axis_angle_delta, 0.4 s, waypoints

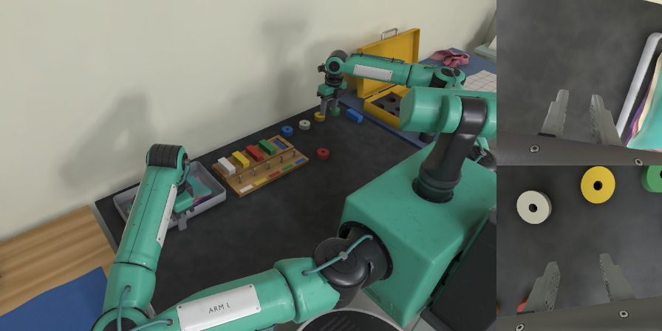R 667 -386 948, 1 1 -100, -6 -100 -1, 47. L 460 399 1015, 1 0 -100, 100 0 1, 26. Base. Camera -149 629 1748, 60 -45 -65, -60 -80 0

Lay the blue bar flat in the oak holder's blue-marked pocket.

right position: -1.1 -15.3 -2.5; rotation: -0.09 -0.05 -1.00 1.9
left position: 0.0 0.0 0.0
